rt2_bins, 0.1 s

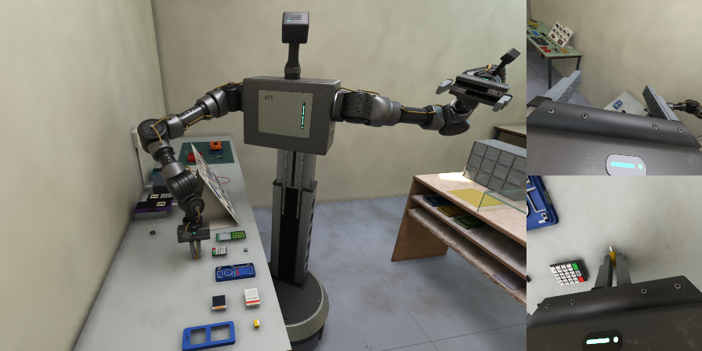R 496 -193 13, 7 6 -100, 57 -82 -1, 8. L 350 519 612, 91 -41 -11, -38 -90 20, 110. Base. Camera 1130 327 696, -84 -34 -41, -39 92 2

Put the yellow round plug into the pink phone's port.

0 124 122 139 130 129 125 255 128 128 128 128 128 128 0 128 128 128
